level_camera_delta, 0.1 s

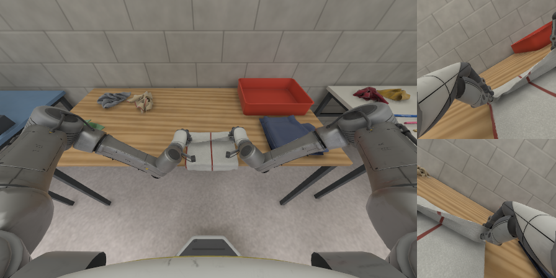R 127 580 518, -14 84 53, -1 -53 85, 0, tips 18 48 134, 26 57 136, 8 51 135, -11 51 131. L -106 572 492, 14 84 52, -2 53 -85, 0, tips 17 -44 134, 26 -54 136, 4 -50 135, -12 -51 131. Base. Head 0 49. Camera 622, 0 75 66, 100 0 0

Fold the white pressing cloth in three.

R500514494505501500501t504533482i494477489m497488494r500500500 L500518493505499500501t504464482i494521490m501509494r500500500 B500500500
